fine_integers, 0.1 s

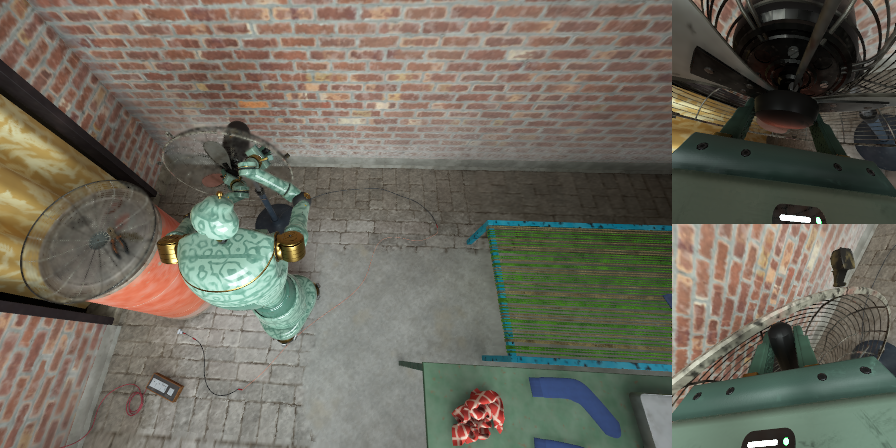R 583 -75 1192, 86 -20 -48, -51 -51 -70, 26. L 562 167 1020, 76 52 -38, -1 -58 -81, 72. Base. Camera -341 -459 2359, 40 3 -91, -1 -100 -4
58267,-7544,119186,-20521,13177,-13633,2640,56175,16660,101994,-20323,4896,-9392,7165,0,0,0

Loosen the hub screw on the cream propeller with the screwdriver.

58168,-7380,119123,-20589,13133,-13649,1660,56142,16568,102114,-20319,4876,-9425,6563,0,-1,-2
